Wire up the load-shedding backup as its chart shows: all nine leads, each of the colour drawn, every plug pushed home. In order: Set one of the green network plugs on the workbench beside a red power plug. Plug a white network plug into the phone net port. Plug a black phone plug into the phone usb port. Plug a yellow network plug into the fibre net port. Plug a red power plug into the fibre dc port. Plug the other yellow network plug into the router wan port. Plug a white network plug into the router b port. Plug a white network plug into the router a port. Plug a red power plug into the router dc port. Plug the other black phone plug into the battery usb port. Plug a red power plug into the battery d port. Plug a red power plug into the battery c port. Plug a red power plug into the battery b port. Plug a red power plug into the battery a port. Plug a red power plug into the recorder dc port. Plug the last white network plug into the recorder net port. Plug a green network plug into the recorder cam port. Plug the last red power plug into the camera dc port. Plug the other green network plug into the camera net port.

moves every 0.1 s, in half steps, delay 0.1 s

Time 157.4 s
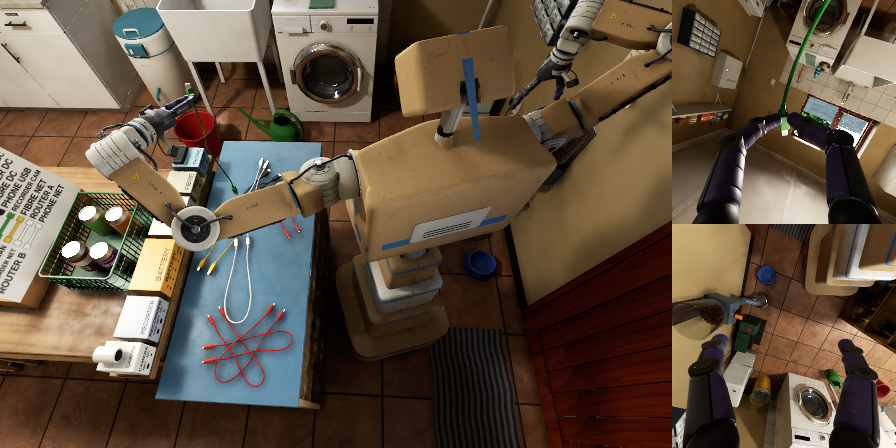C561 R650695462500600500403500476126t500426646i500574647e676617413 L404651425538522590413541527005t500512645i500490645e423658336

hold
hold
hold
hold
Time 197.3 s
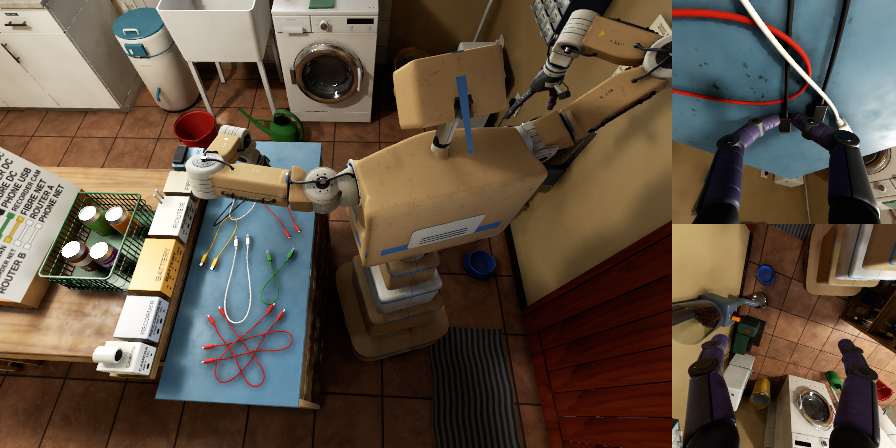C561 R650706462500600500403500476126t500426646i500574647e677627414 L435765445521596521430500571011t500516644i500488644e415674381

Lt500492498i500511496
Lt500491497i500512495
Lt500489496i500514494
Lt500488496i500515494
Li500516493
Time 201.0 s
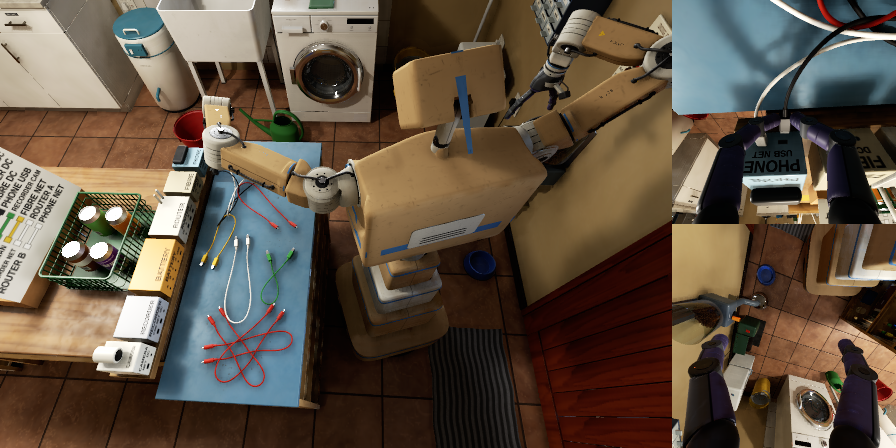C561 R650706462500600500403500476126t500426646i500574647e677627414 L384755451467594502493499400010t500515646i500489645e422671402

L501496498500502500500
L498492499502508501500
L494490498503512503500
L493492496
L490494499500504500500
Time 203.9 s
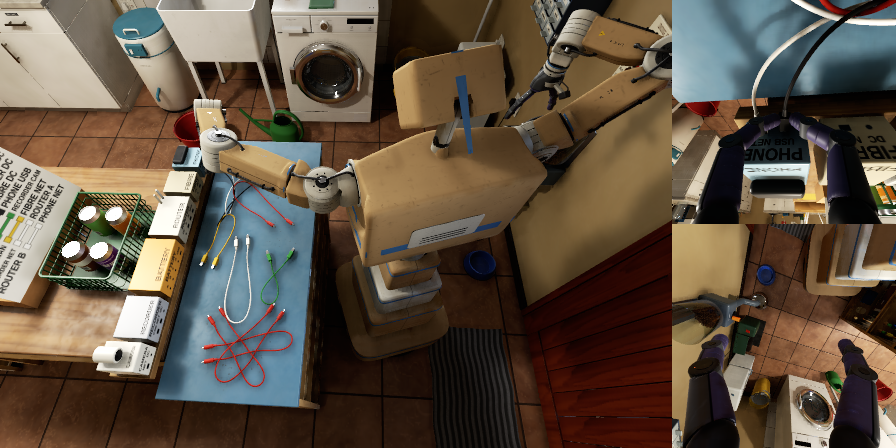C561 R650706462500600500403500476126t500426646i500574647e677627414 L378754452467594508489504401010t500514645i500488645e421672399

hold
hold
L507498498
L515498498t500501501i500498501
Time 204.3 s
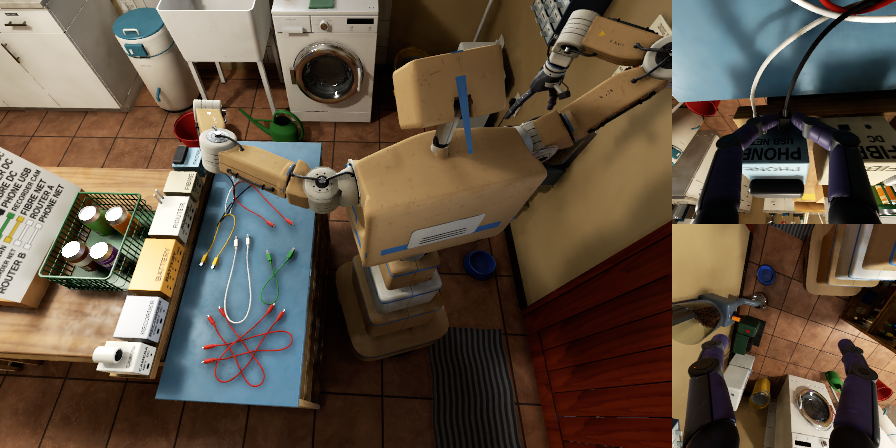C561 R650706462500600500403500476126t500426646i500574647e677627414 L378754451467594508489504401014t500517645i500486645e421672399

L520500499495494496500t500494498i500509497
L521502500491488492500t500486494i500520491
L516502500492490493500t500480491i500527486
Lt500488495i500517492
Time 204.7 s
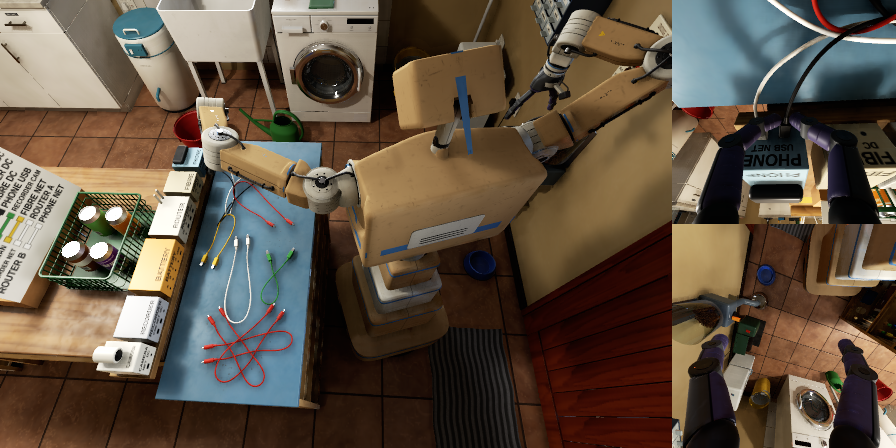C561 R650706462500600500403500476126t500426646i500574647e677627414 L381755451469595503493501400002t500512643i500493643e422672402

Lt500493498i500508497
Lt500498500i500503500
L503496497t500500501i500500501
Lt500499500
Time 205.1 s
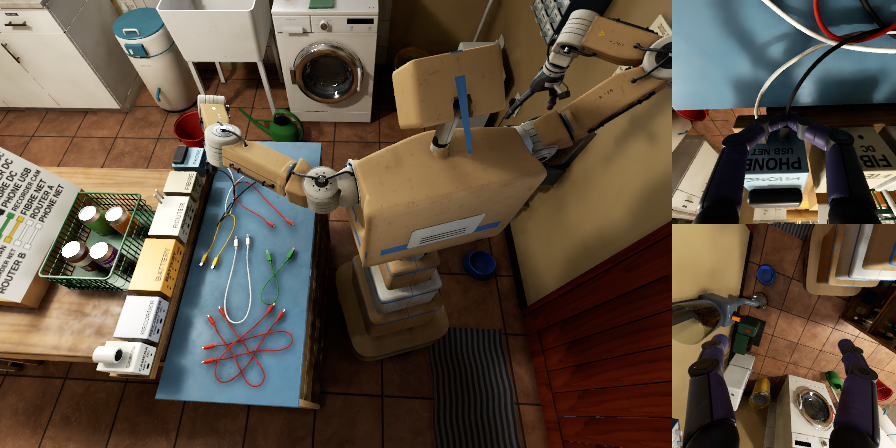C561 R650706462500600500403500476126t500426646i500574647e677627413 L382755451470595502495500400000t500510644i500495643e423672404

L500498500t500498500i500501500
L500498500i500502500
L500496500
Lt500497499
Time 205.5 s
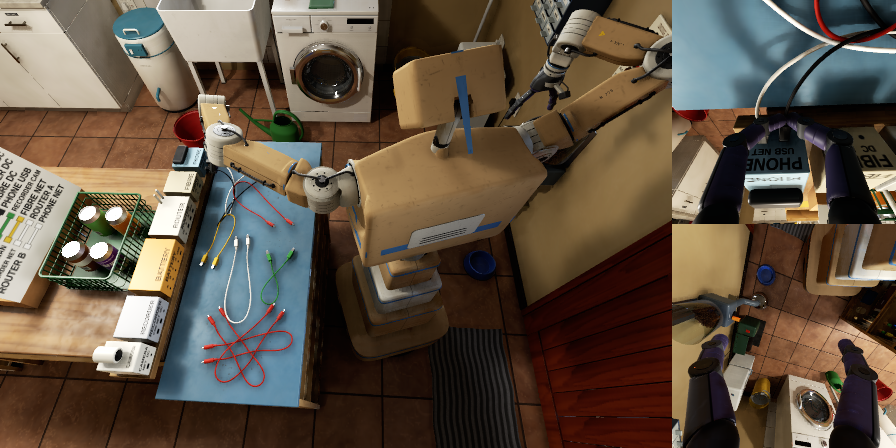C561 R650706462500600500403500476126t500426646i500574647e677627414 L382755452470596501495500400000t500510645i500495644e424672405

Li500503499
L501498498
Lt500499500i500500501
L498498499i500498501
L496498499t500500501
L496496499i500498501
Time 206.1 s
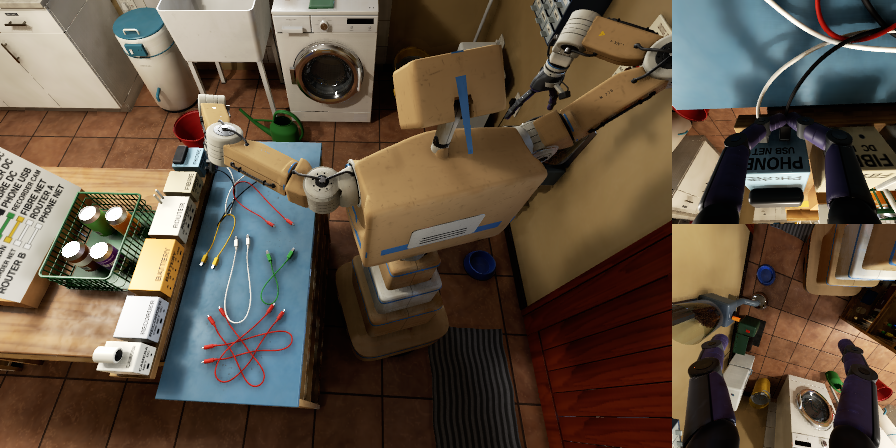C561 R650706462500600500403500476126t500426646i500574647e677627414 L382755452470596501495500400000t500511645i500495645e424672405

L497494497i500498501
L496494499
L493494499
L491498498
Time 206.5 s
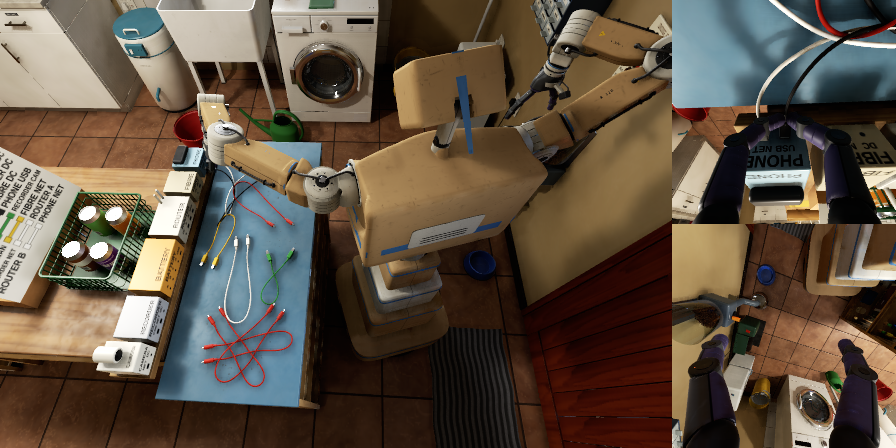C561 R650706462500600500403500476126t500426646i500574647e677627414 L381754452471596501494500400000t500511646i500494645e424672406

L491500495
L490498494
hold
L487496494t500501500
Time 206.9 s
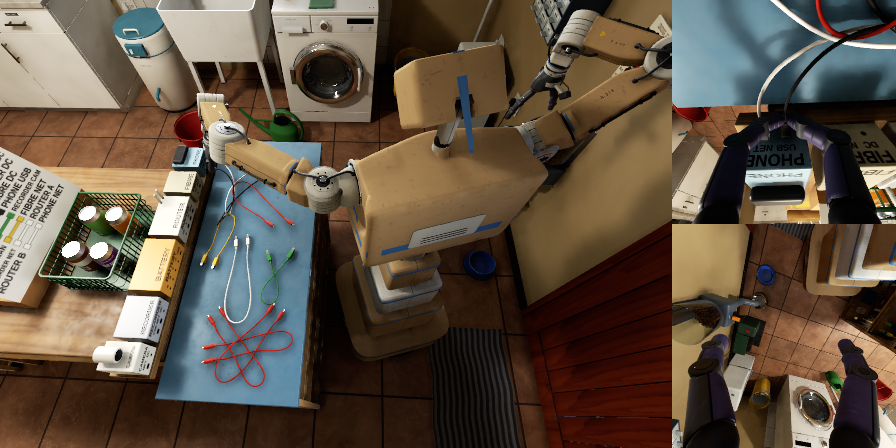C561 R651706462500600500403500476126t500426646i500574647e677627414 L381754452471596501494500400000t500510646i500493645e424672406

L486496495
L486498498
L490500499
Li500498501
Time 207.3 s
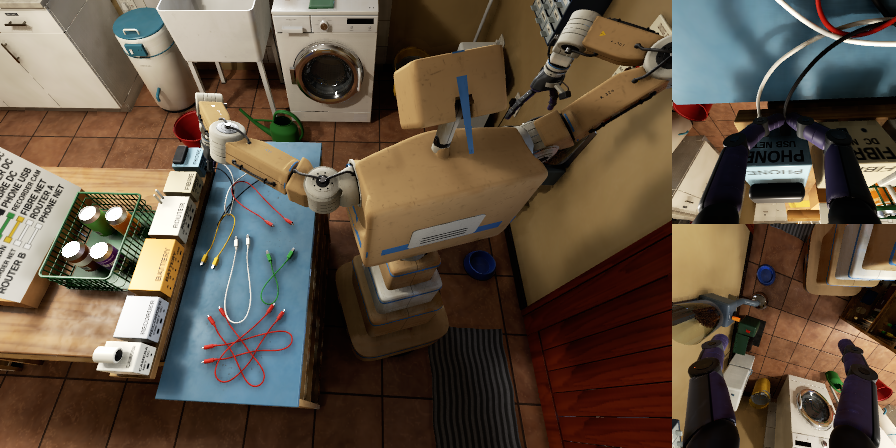C561 R651706462500600500403500476126t500426646i500574647e677627414 L380754453471596502494500400001t500511646i500493645e425672407

L490500496
hold
hold
L494500495
L498500496t500501500i500495501
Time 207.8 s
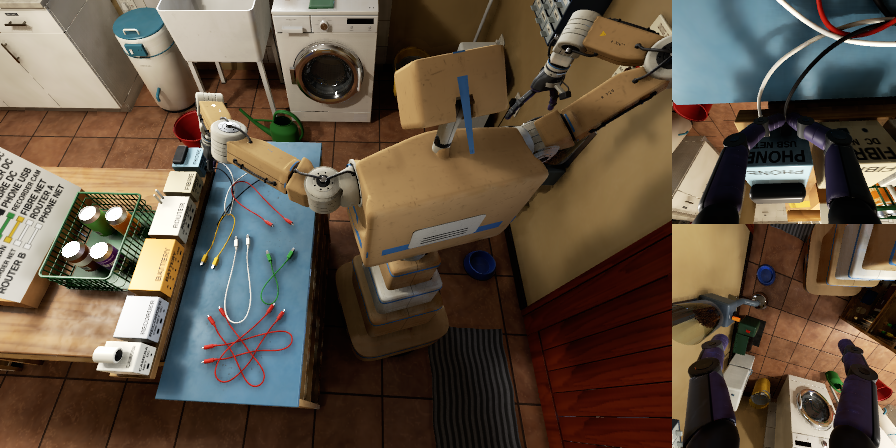C561 R651706462500600500403500476126t500426646i500574647e677627414 L380754453471596501494500400001t500511646i500494645e425673407

L501496496t500503501i500493502
L504490495t500504501i500492502
L512472495t500504500i500493501
L525454496t500506500i500494500
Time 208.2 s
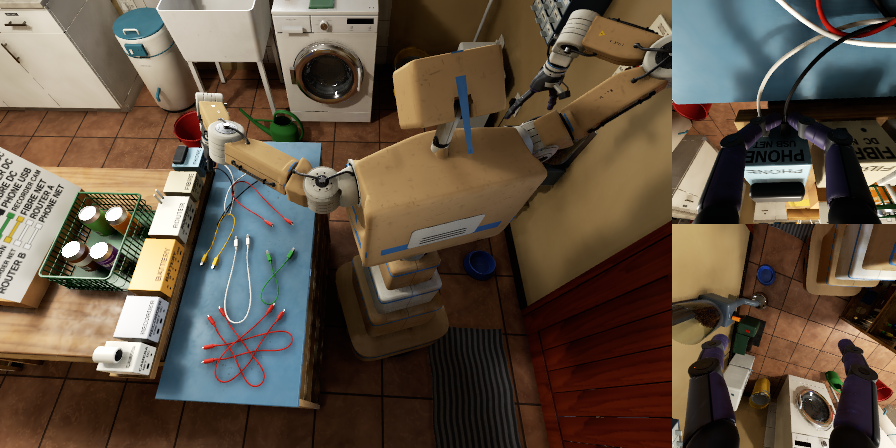C561 R650706462500600500403500476126t500426646i500574647e677627414 L380753452470596502494500400008t500513646i500488646e424672406

L546442496t500504500
L559444496t500504500i500496500e497460482
L553454494e502460489
L539468495t500501500e505468497
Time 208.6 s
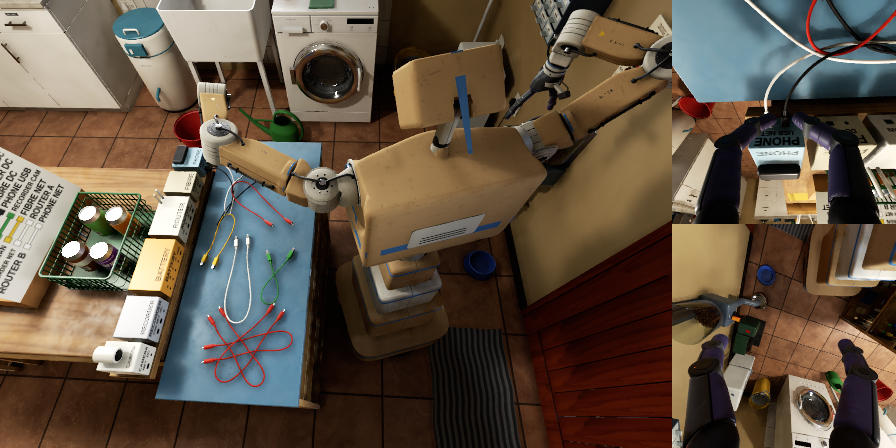C561 R650706462500600500403500476126t500426646i500574647e677627414 L388743452470595502494500400019t500519646i500483646e423665401

L520484496e504486501
Le505492504
L503498497
hold
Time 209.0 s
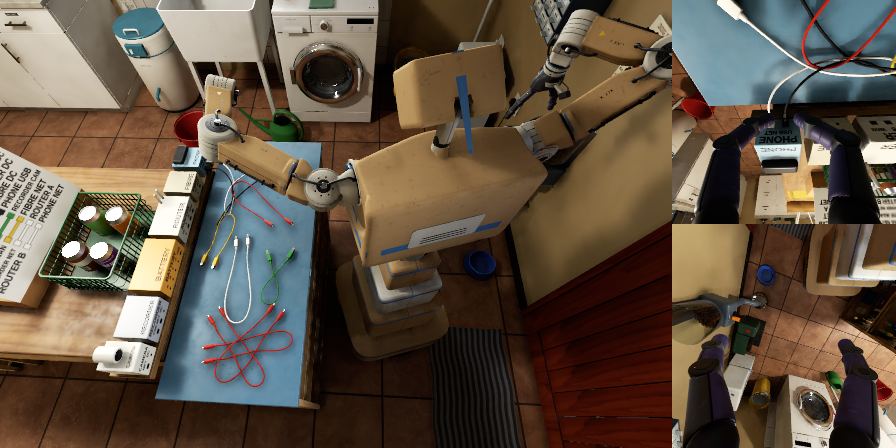C561 R650706462500600500403500476126t500426646i500574647e677627414 L393739452470595502495500400022t500520646i500481647e423661400

hold
R503492497e499492504 L501490498e499504502
R501480498e499482504 L501478498e499498502
R500468497e499468504 L501468496e499480502
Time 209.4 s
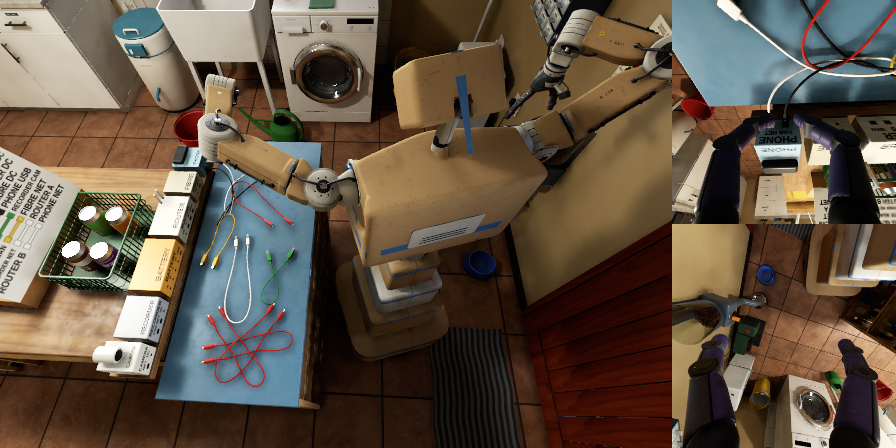C561 R650705462500600500403500476126t500426646i500574647e677627414 L393739452470595502495500400022t500520646i500481647e423661400

R500458497e497458503 L501458496e500464503
R503446497e496452502 L501446498e503454503
R503444497e494450500 L501442498e505452504
R501448498e494452500 L501446498e503454503
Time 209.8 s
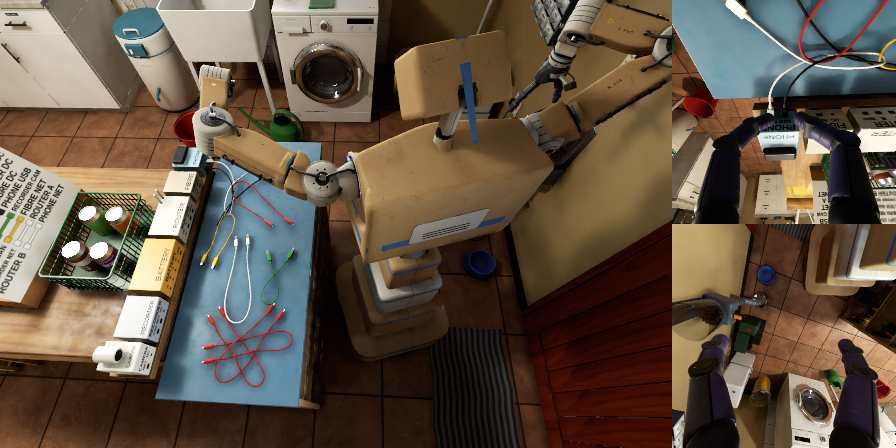C561 R650697462500600500403500476126t500426646i500574647e677619413 L393730452470595502495500400022t500520646i500481647e423654400

R501458498e496458505 L501456498e502460504
R501458498e499460504 L501458498e502462504
R500460497e499460504 L503462497e500462503
R500458497e499458504 L503458497e500460503
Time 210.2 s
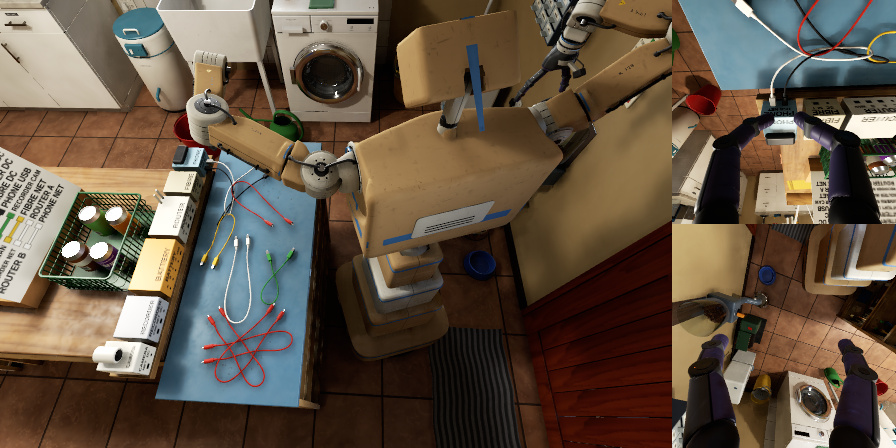C561 R650687462500600500403500476126t500426646i500574647e676610413 L393720452470596502495500400022t500520646i500481647e423645400

R503458497e499458504 L501456496e502460504
R503458497e499458504 L500456497e502458504
R503456497e497458503 L501456498e502458504
R501456498e499456504 L501456498e502460504
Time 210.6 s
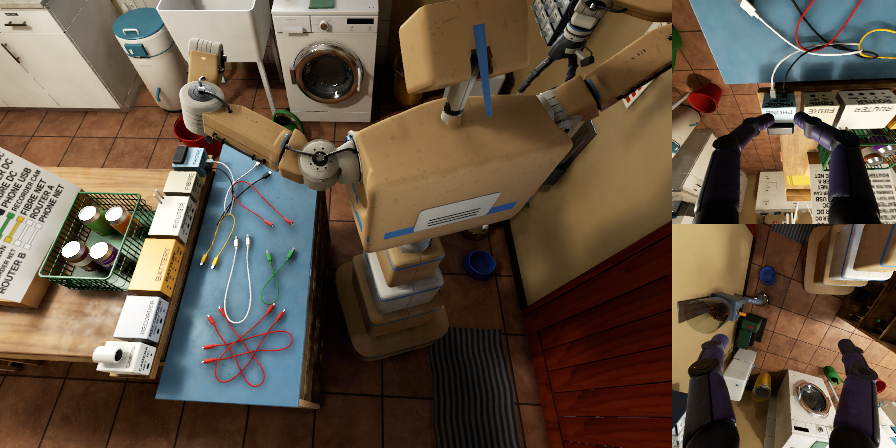C561 R650678462500600500403500476126t500426646i500574647e676601413 L393712451470595501495500400022t500520646i500481647e423636400

R500456497e499456504 L503456497e502460504
R500458497e499456504 L501456496e500458503
R503460497e500458506 L501458498e502458504
R503468497e503464508 L501468498e502464504
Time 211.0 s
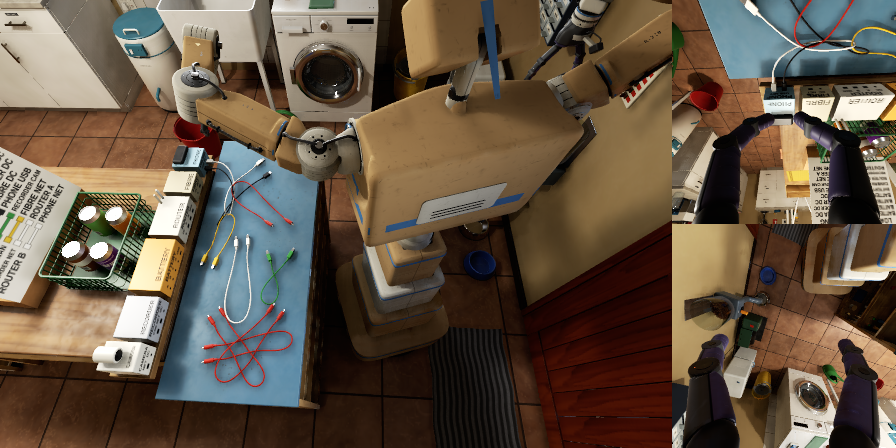C561 R650669462500600500403500476126t500426646i500574647e676592413 L393703452470595501495500400022t500520646i500481647e423627400

R501480498e502478507 L501480498e502478504
R501492498
hold
hold
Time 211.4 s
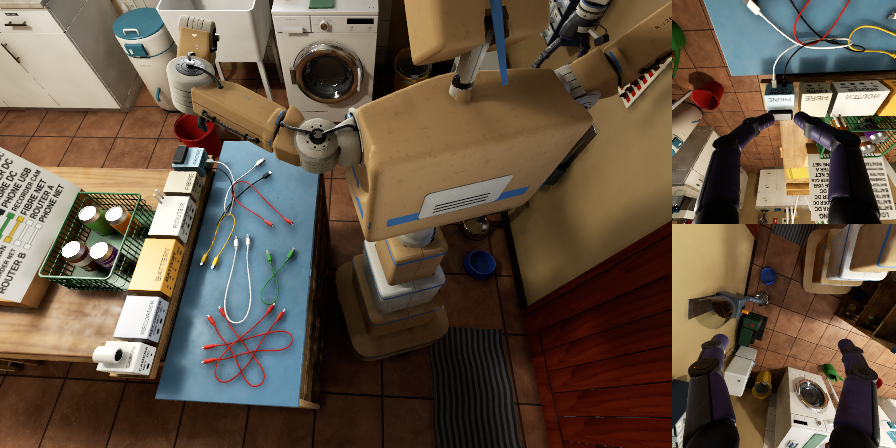C561 R650665462500600500403500476126t500426646i500574647e677587414 L393699452470595501495500400022t500520646i500481647e423622400

hold
hold
L502504483502494501500
L503516466502486501500e492498485
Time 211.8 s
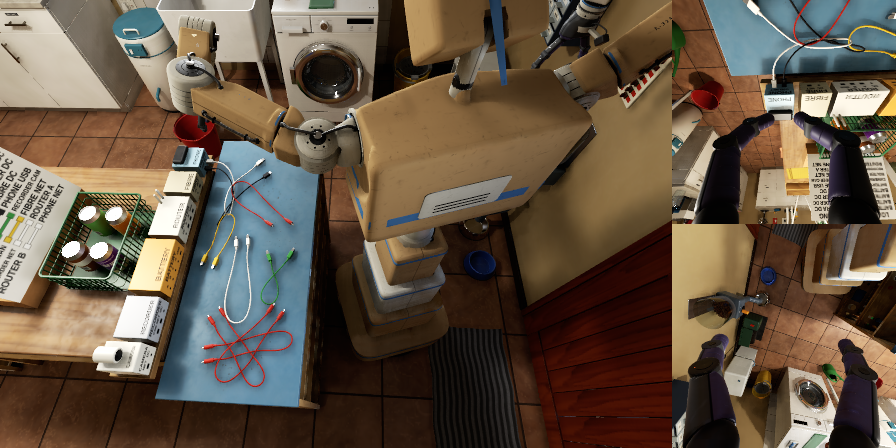C561 R650665462500600500403500476126t500426646i500574647e677587414 L393699451470595501495500400022t500520646i500481647e423622400

L503530445500476500500e490496475
L504542426500466500500e485506466
L504552410501458498500
L502560401501454498500
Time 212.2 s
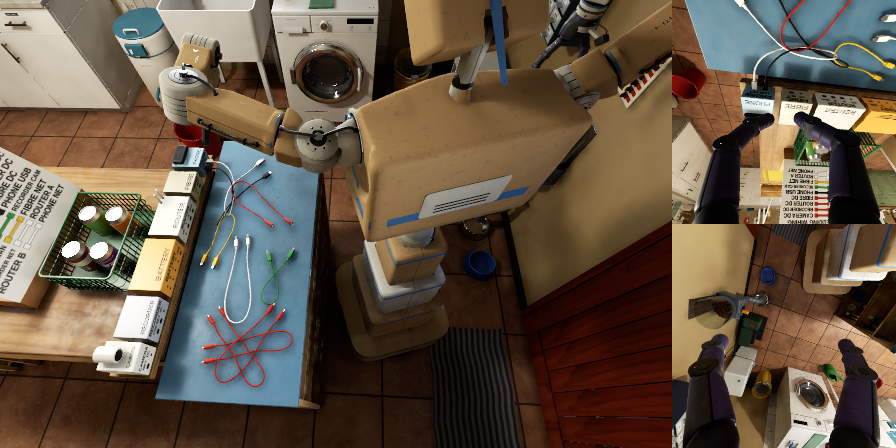C561 R650665462500600500403500476126t500426646i500574647e677587414 L394707439470595496515500401022t500520646i500481647e420623394

L503566394498450499500
L503566394498450499500
L503564394500450500500
L503564394500450500500
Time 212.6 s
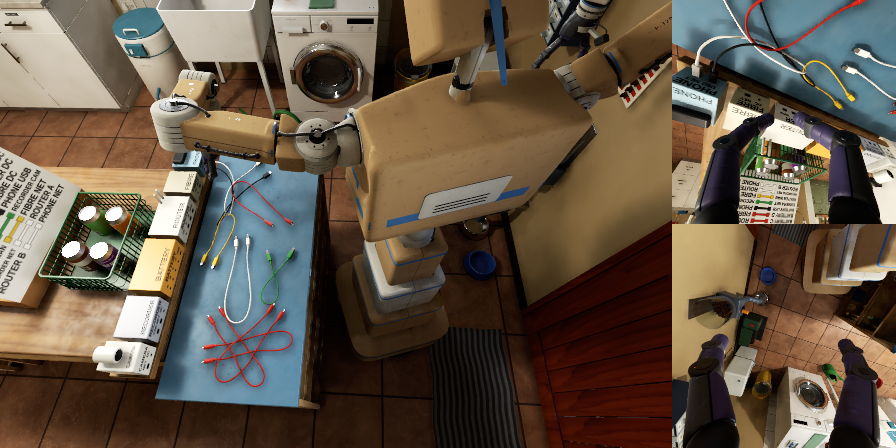C561 R650665462500600500403500476126t500426646i500574647e677587414 L394721417474595485549500413022t500520646i500481647e416631382

L504562392500450500500
L503562396500452500500
L503564394500450500500
L503560399501452498500
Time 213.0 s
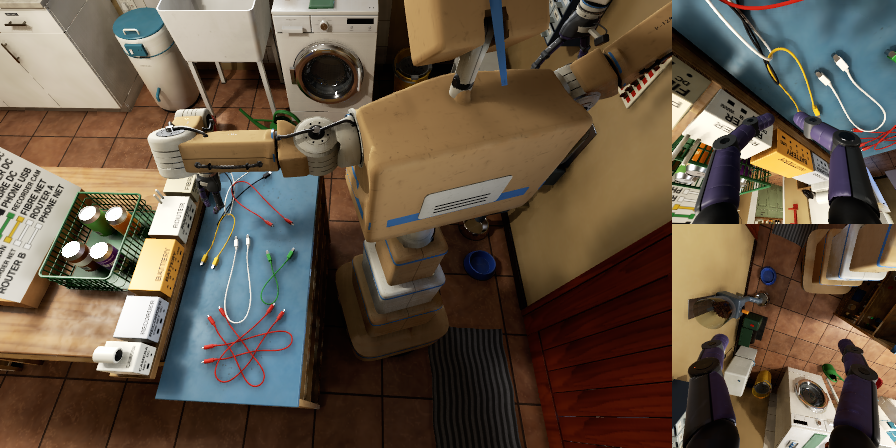C561 R650665462500600500403500476126t500426646i500574647e677587414 L395736394481595476578500437022t500520646i500481647e415637370

L502554406501458498500
L503546418502464501500
L503534439502472501500
L503522460500480500500
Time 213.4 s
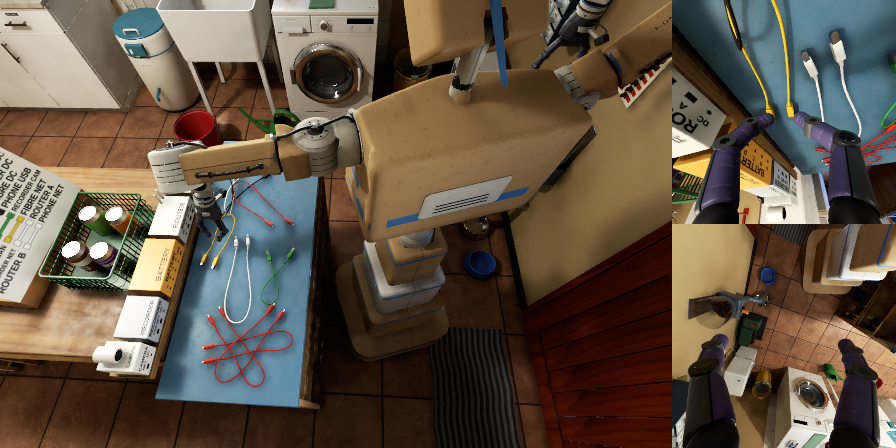C561 R650665462500600500403500476126t500426646i500574647e677587414 L395747375488595472593500463022t500520646i500481647e415641361

L503508479500490500500
L501500493
hold
hold
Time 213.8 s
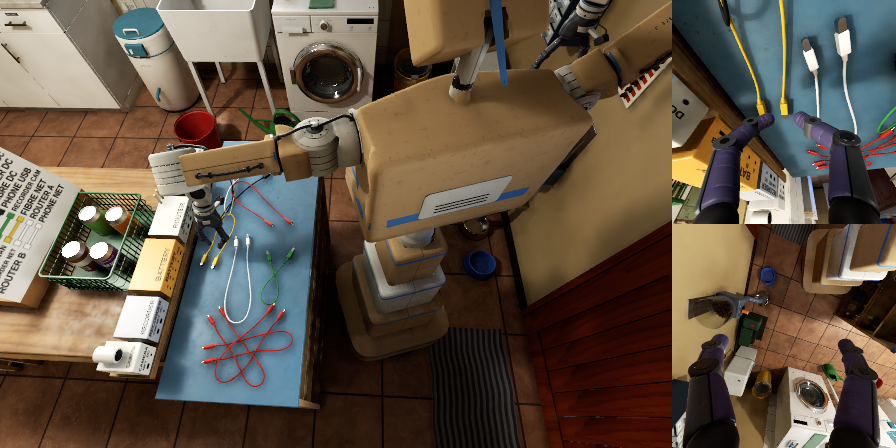C561 R650665462500600500403500476126t500426646i500574647e677587414 L395750371490595471595500469022t500520646i500481647e415641360

L498512490500498494500
L495528482498496487500t500499500i500501500
L490546475496494483500e500528548
L487554473495492482500e506548551
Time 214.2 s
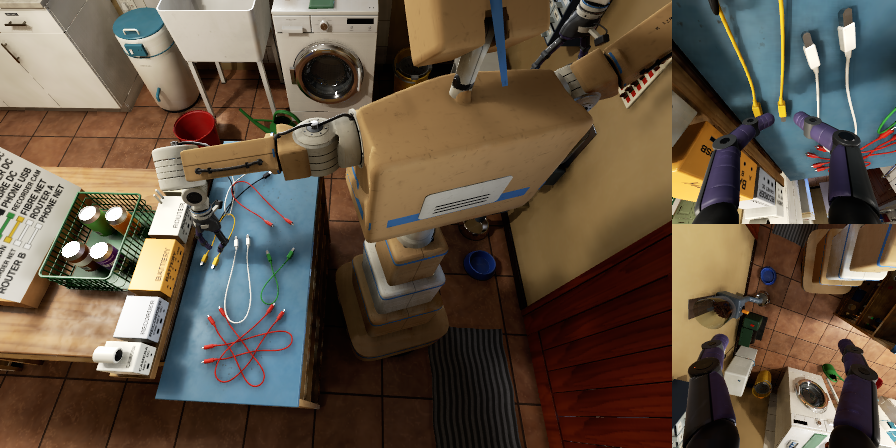C561 R650665462500600500403500476126t500426646i500574647e677587414 L394754369497595470596494471021t500519646i500481647e415642363

L491550476496494486500e510548540
L499534486e507536519
L502516494
L503504497i500499500
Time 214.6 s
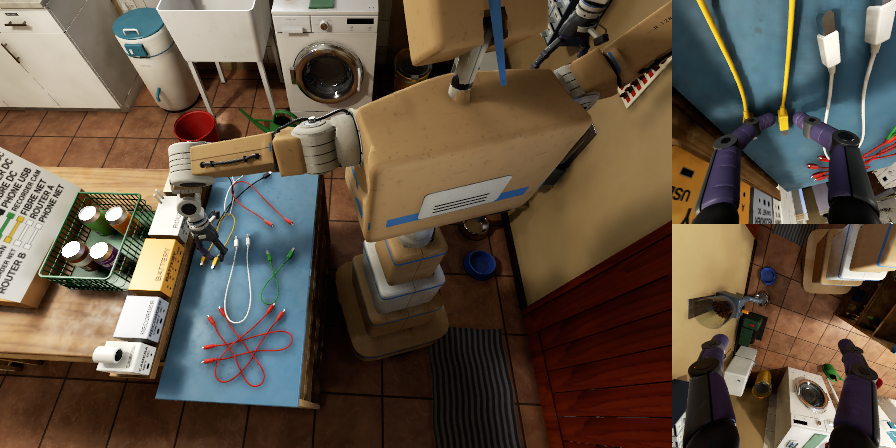C561 R650665462500600500403500476126t500426646i500574647e677587414 L392764365506594468596486475019t500519646i500483646e416652372

hold
Lt500495500i500503501
hold
Lt500495500i500503501
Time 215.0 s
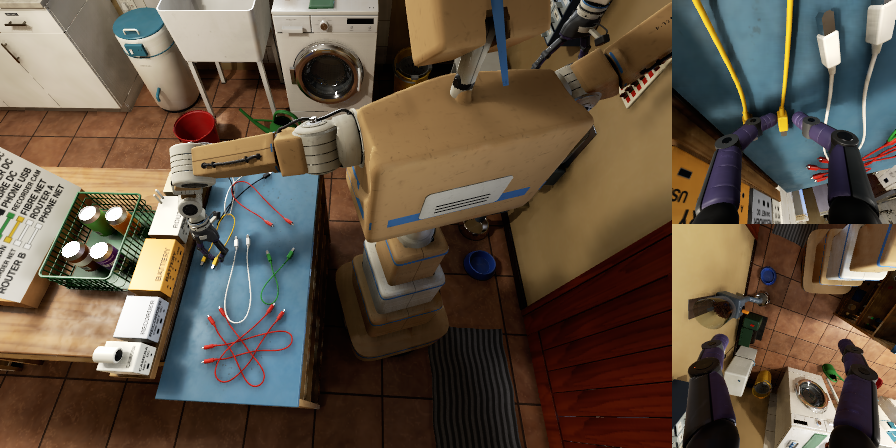C561 R650665462500600500403500476126t500426646i500574647e677587414 L393764365505595468596487475014t500516646i500486646e416652372

Lt500495500i500503501
Lt500496498i500504498
Lt500489495i500515493
Lt500483491i500524486
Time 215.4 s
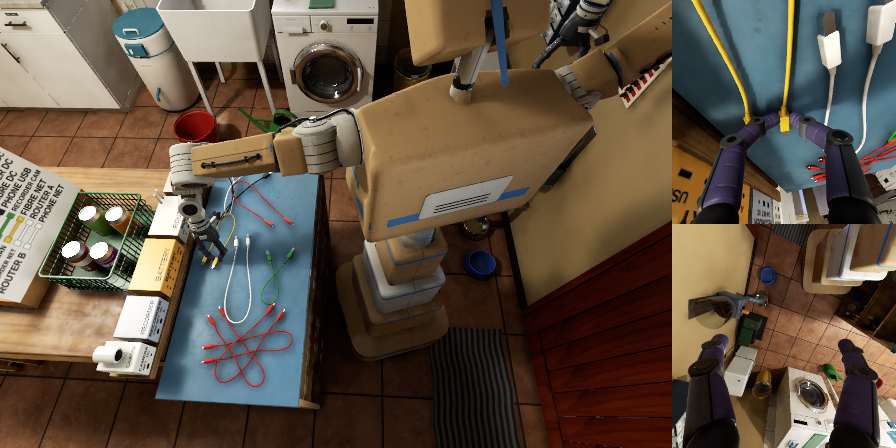C561 R650665462500600500403500476126t500426646i500574647e677587414 L393764365505595468596486475008t500514646i500489646e416652372

Lt500481491i500525486
Lt500481491
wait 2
L501482498500502500500t500478489i500530483
L501466498500506500500t500477488i500531482
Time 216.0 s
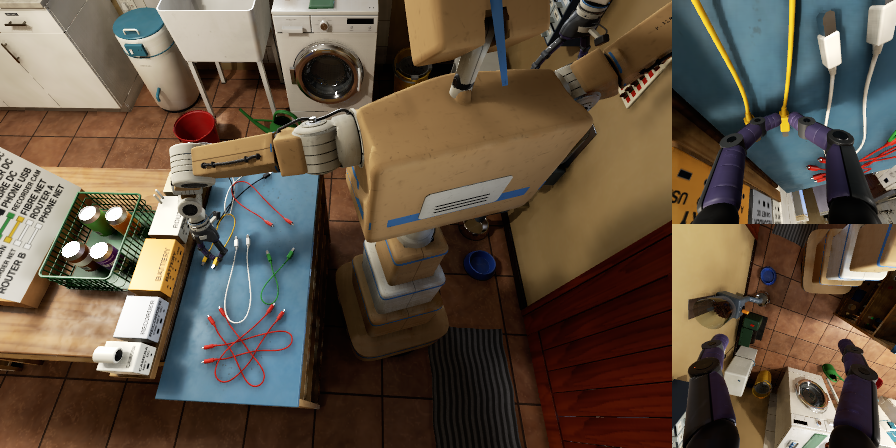C561 R650665462500600500403500476126t500426646i500574647e677587414 L393764365505595468596486475006t500512645i500490645e417652372

L503458497502522501500t500480490i500528484
L505460497502542504500t500486494i500521490
L505464497505560507500t500491496i500515494
L507468495505570507500
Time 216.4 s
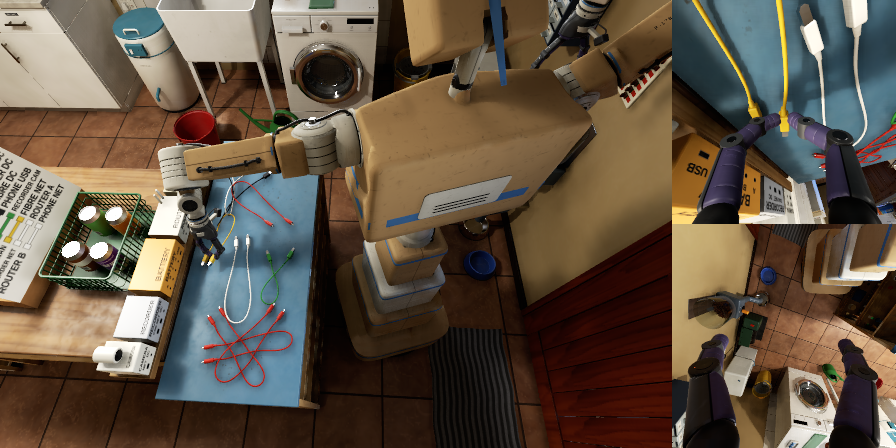C561 R650665462500600500403500476126t500426646i500574647e677587414 L393757365498595469591488459006t500512645i500489645e415646364

L507470495506574508500t500488494i500519491
L505474497508570507500t500485493i500522488
L505476497506564505500t500483492i500526486
L504478495507554504500t500481491i500529484
